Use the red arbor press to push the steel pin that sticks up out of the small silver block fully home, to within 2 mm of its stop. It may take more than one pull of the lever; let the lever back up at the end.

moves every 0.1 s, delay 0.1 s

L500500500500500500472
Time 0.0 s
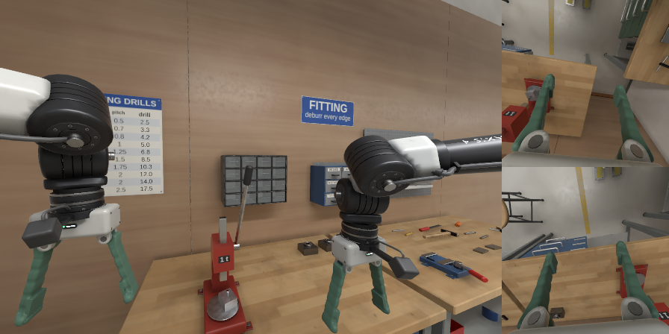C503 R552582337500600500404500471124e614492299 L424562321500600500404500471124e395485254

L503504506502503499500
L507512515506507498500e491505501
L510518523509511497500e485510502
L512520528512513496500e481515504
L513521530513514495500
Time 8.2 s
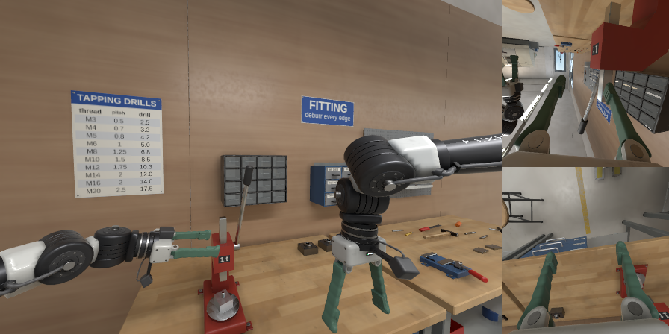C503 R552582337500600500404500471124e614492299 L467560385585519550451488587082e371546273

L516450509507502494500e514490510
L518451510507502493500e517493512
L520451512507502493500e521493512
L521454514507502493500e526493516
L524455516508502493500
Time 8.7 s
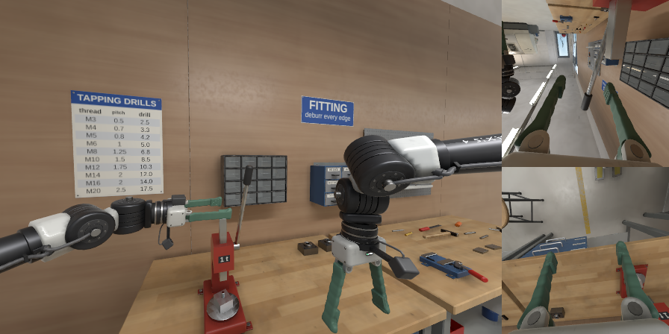C503 R552583338500600500404500471124e613493299 L477533391588502547454482587082e382541280

L527459518507501494500
L530463519506501494500
L532467519506501494500
L530478517504500496500
L525487514
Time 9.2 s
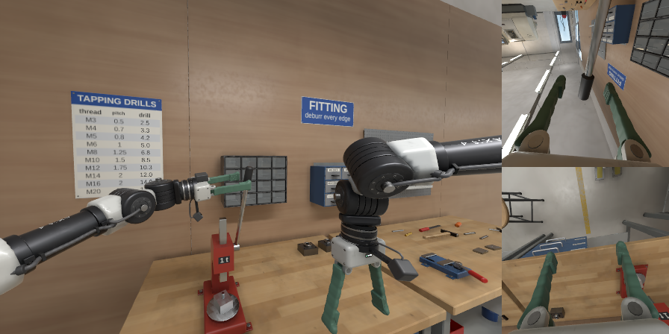C503 R552583338500600500404500471124e613493299 L493515401589489544455477586082e406539289

L516494509501499499500
hold
L500499501
hold
hold
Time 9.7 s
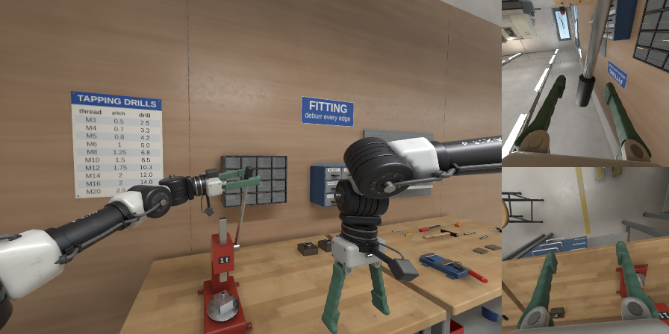C503 R552583338500600500404500471124e614493299 L497513403589487544454477586082e413538291

L501500500500500500460
L500500500500500500460
L500500500500500500460
hold
L500500500500500500460
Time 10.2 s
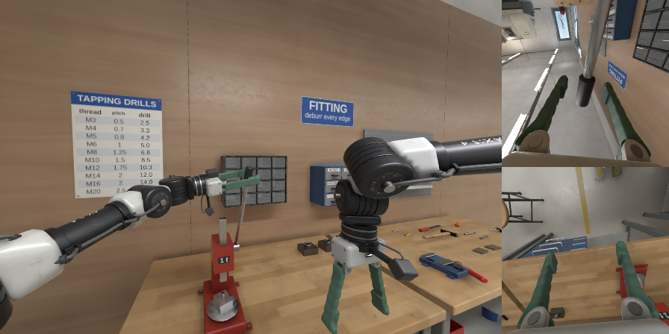C503 R552583338500600500404500471124e614493299 L497513403589487545454477585060e413538291

L500500500500500500460
L500500500500500500460
L500500500500500500468
hold
hold
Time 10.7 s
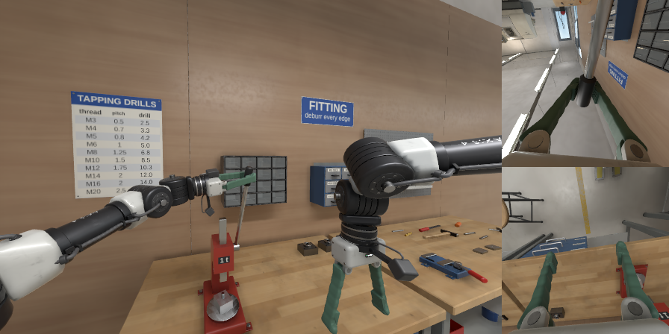C503 R552583338500600500404500471124e613493299 L497513403589487544454477586021e413538291

L500502495502500501500
L504504485506500502500
L507509473511500503500
L510513465514500505500
L511517462515501505500e466507490
